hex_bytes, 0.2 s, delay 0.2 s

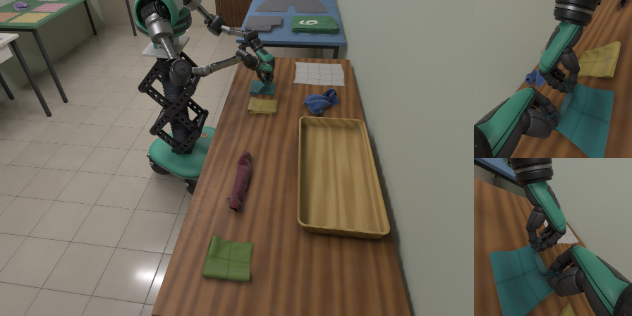R 124 835 1568, 13 99 7, 85 -15 50, 0, tips 15 42 123, 20 55 125, 4 55 125, -13 49 122, -27 52 109. L 134 836 1649, 9 99 -11, -69 14 71, 0, tips 15 -44 122, 20 -55 126, 4 -53 124, -13 -49 122, -28 -52 109. Base. Camera 1680, -2 66 75, 100 3 0

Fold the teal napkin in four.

7D583087181C7F47FDFFF8008008008008008008008008008008008008008008007D37CE86E800800800FFF800800800800800800800800800800800800800800800800800800
